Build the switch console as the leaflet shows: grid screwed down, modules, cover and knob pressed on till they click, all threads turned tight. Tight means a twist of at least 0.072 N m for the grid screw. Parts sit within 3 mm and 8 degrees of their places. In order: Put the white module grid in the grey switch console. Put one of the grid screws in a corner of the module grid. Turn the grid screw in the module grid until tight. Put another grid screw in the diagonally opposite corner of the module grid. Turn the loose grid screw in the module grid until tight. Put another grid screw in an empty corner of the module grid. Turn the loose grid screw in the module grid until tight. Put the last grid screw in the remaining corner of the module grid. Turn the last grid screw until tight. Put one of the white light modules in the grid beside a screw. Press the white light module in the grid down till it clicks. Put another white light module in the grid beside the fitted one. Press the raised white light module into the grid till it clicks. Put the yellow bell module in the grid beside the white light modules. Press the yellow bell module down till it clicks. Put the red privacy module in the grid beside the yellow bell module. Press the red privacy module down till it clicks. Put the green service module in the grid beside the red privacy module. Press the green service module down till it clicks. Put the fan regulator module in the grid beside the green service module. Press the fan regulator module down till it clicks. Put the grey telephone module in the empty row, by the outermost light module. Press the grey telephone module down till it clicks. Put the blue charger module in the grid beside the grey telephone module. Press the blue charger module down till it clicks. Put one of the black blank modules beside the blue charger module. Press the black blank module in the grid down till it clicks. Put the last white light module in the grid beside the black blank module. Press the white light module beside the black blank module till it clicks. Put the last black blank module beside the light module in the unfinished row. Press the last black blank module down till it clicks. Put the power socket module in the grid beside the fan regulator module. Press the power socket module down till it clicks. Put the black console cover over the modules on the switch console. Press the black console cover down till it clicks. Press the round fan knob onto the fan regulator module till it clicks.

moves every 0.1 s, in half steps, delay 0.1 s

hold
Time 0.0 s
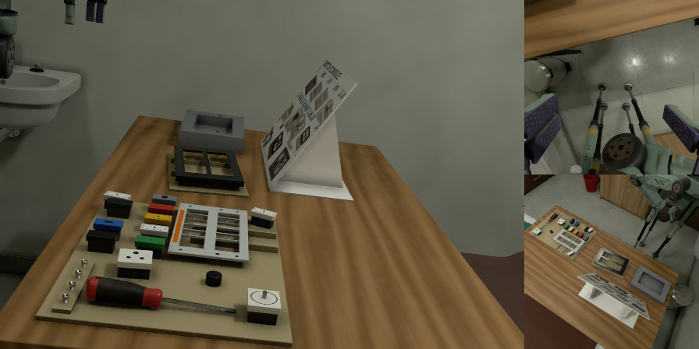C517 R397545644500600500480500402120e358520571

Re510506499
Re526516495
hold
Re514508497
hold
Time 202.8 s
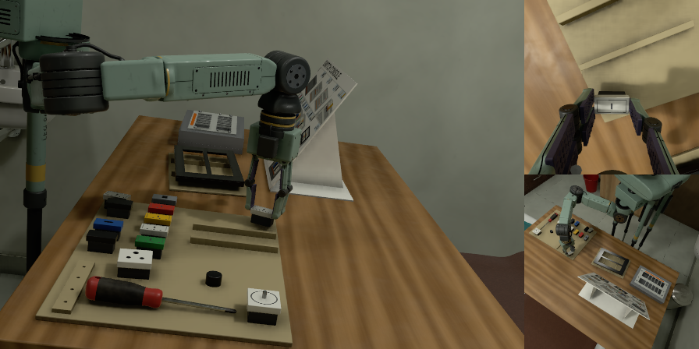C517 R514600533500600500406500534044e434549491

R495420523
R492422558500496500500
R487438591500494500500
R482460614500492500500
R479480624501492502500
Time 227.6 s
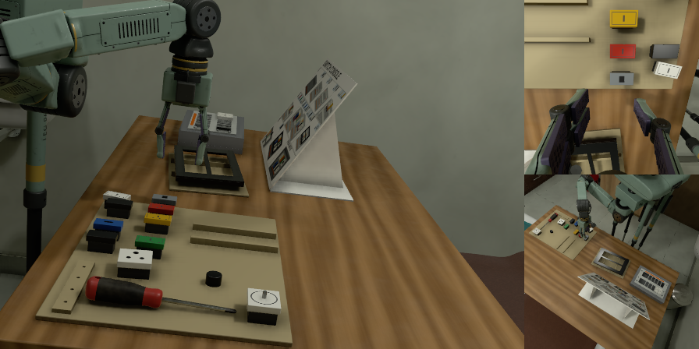C517 R471585531500600501400500498058e395544487

R486522393e432510506
R486532405e448522503
R492542433e463512504
R496544459e473494507
R498538482e485494505
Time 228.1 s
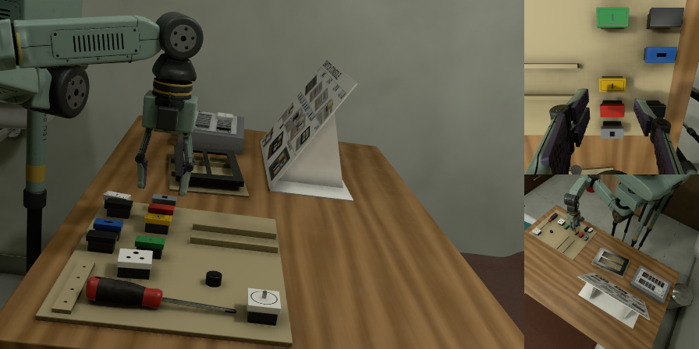C517 R468594511500600501400500498058e382547488

R499528492
hold
R500504500
hold
hold
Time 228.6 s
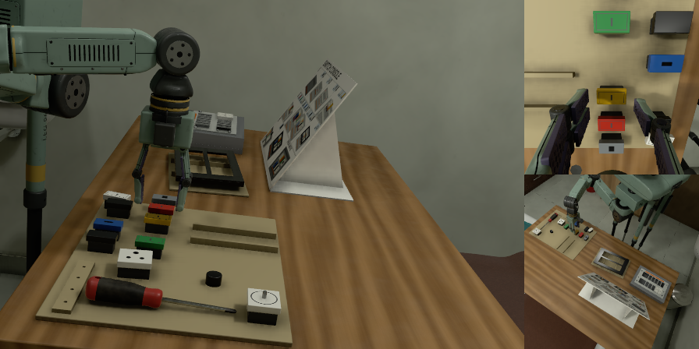C517 R468597510500600500400500498058e381547488

R502508499
R502518499
R500524500
R498524501
R500520500
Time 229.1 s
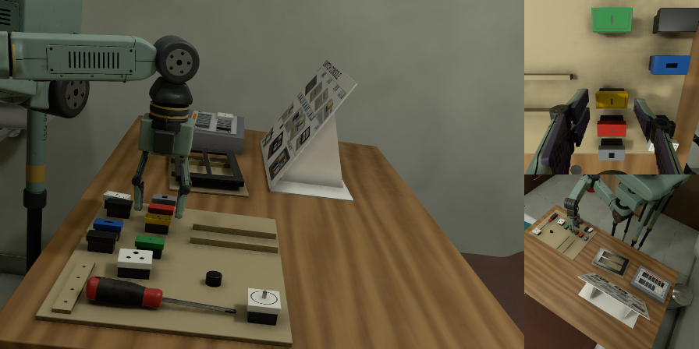C517 R468602509500600500400500498058e381549488

R500514500
R500508500
R500502500
hold
R500500500500498500475
hold
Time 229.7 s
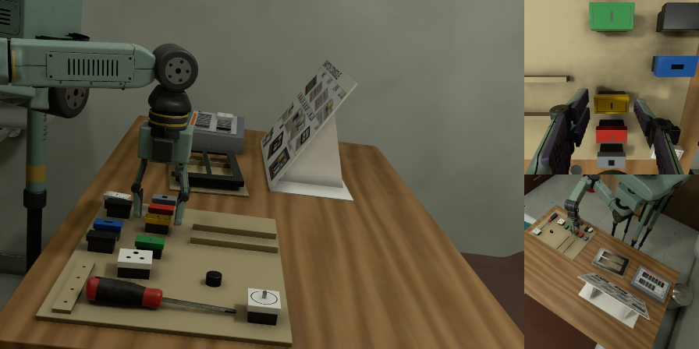C517 R468604509500600500400500498058e381550488

hold
hold
hold
hold
hold
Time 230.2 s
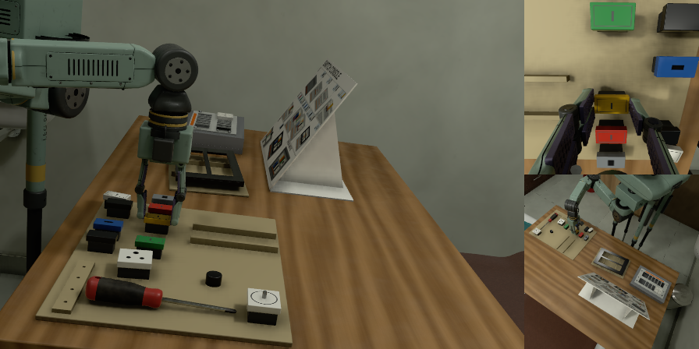C517 R468604509500600500400500497044e381550488

hold
hold
hold
R500480500
R501458502
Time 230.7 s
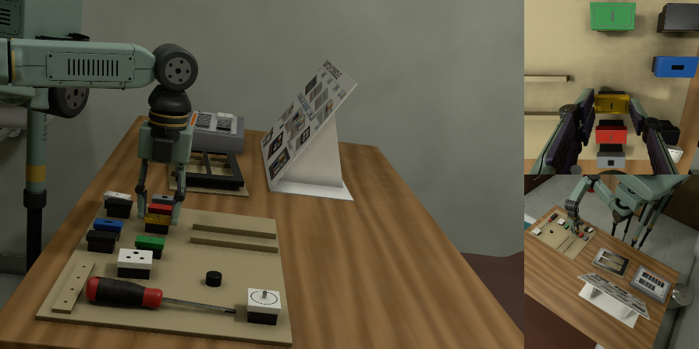C517 R468604509500600500400500497044e381550488

R502432512
R505416528
R509422564
R516440600
R517464623e561442513
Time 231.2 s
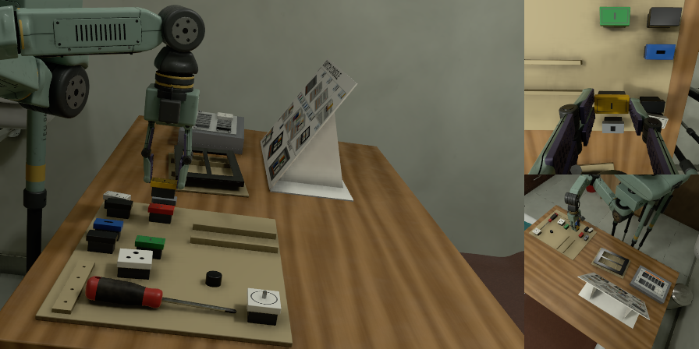C517 R470585519500600500400500497044e387538490

R518482631e578464507
R518496633502502499500e596486501
R518502633e616504498
R517502634e628502509
R517500636e637498523
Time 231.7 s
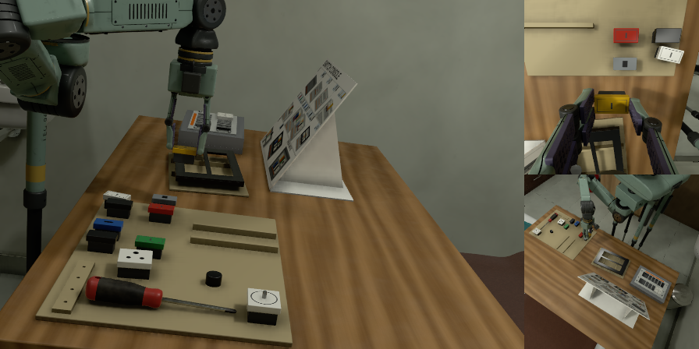C517 R475582553500600499400500498044e414533492

R517502634e641502536
R515502635e650512550
R514502633e643508565
R516500632e637510580
R515500635e624498595
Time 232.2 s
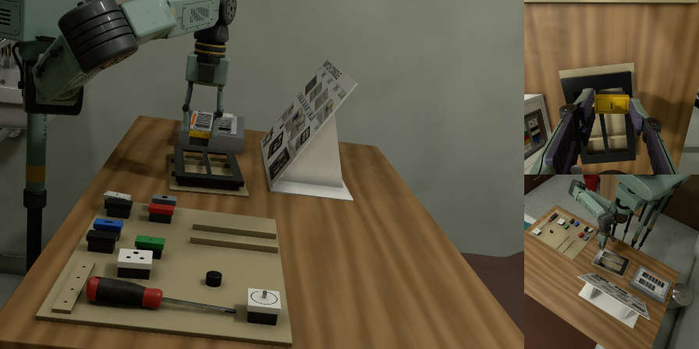C517 R479582587500600499400500498044e451533506

R513502635e617508606
R513500635e602504613
R513502635e597518621
R513500631e576510624
R511502631e556498625
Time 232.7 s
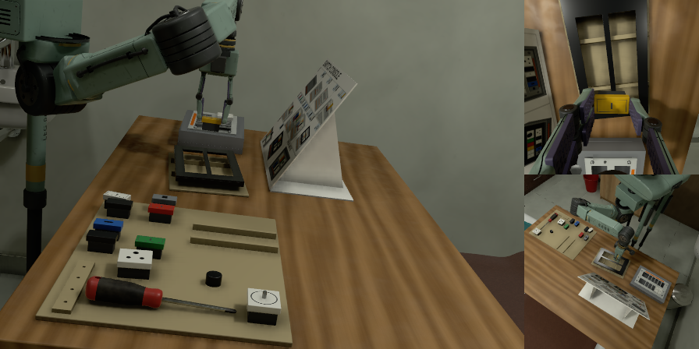C517 R482582622499600499400499498044e477535537

R511502636
R511502636
R511500636
R511500636
R510502634
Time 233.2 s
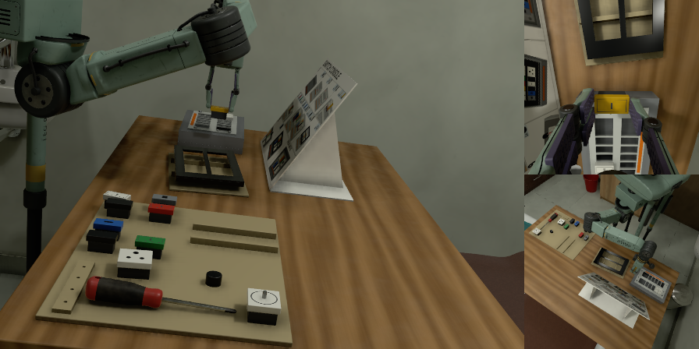C517 R485582657499600499400499498044e484533572

R511504630
R508508622
R509514605
R507524582
R506532561
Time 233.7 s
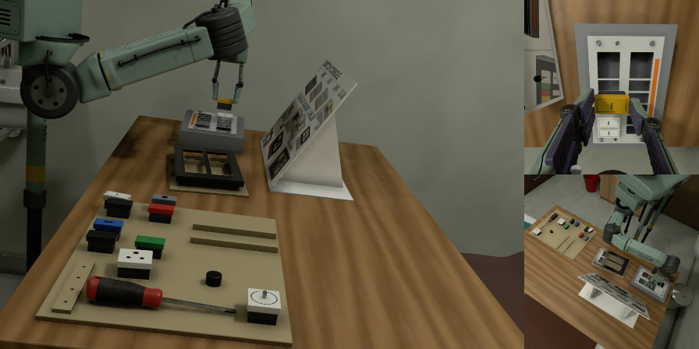C517 R486583688499600499400499498044e481536601

R505532534
R503526516
R503516503
hold
hold
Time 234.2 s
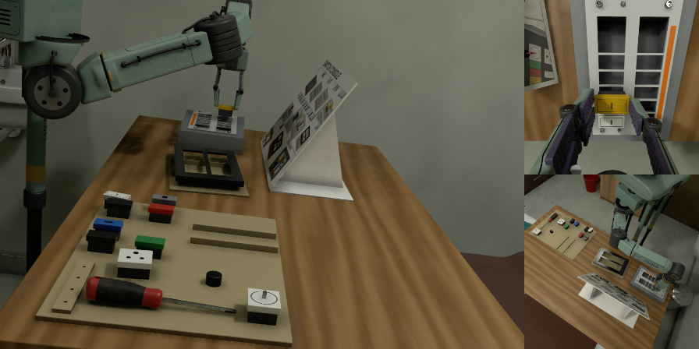C517 R487590695500600500400500498044e481539605

hold
R500508500
R500518500
R500520500
R500516500
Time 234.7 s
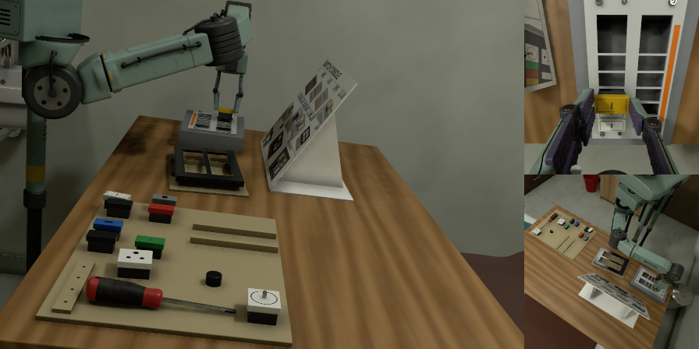C517 R487592695500600500400500498044e481540605

R500514500
R500514500
R502514499
R500514500
R500512500
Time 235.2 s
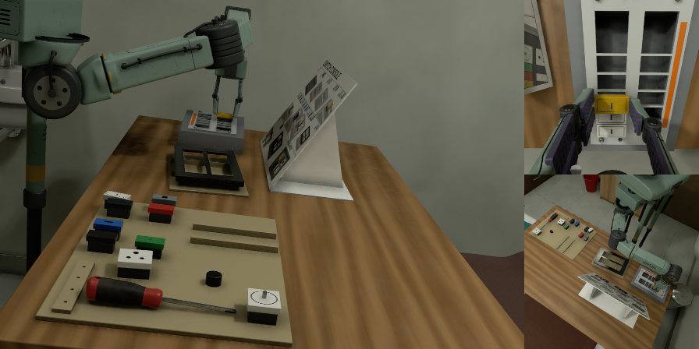C517 R487596695500600500400500498044e482542605

hold
hold
hold
R500502500500500500510
R500502500500500500507
hold
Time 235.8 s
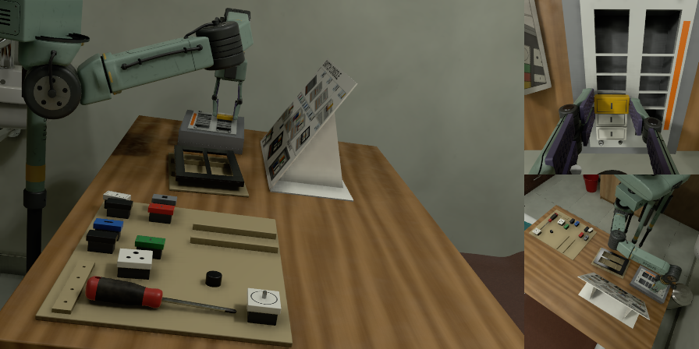C517 R487597695500600500400500498049e482542605

hold
R500494500
R500486500
R500482500
R500488500
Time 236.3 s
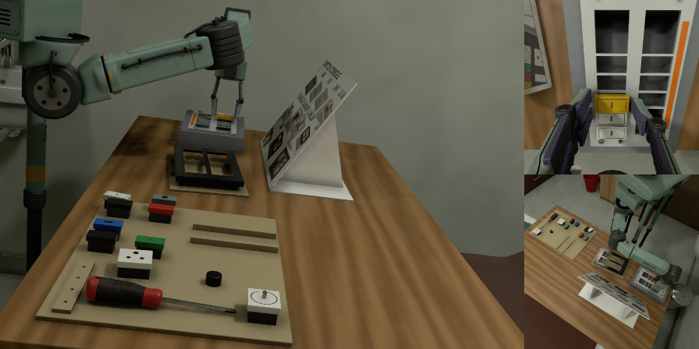C517 R487595695500600500400500498051e481541605

R500494500
hold
R500498500500500500469
hold
hold
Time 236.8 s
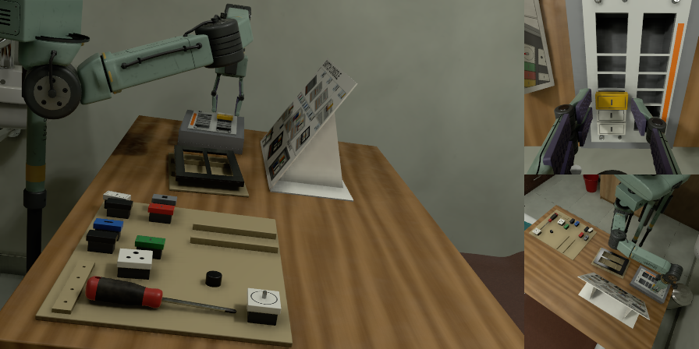C517 R487593695500600500400500498049e481541605

hold
hold
hold
hold
hold
